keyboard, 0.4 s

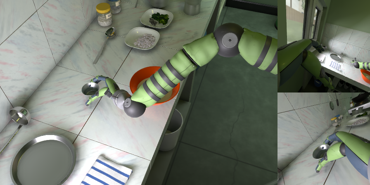R -224 866 723, -82 55 16, 8 -15 98, 68, tips 15 -2 145, 23 81 144, 6 81 144. L 247 573 76, -41 60 68, 91 31 27, 118, tips 15 27 141, 23 -110 144, 6 -110 144. Camera 928, -3 77 64, 100 3 0

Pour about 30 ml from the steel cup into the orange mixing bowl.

R> d69 r55 w10 x15
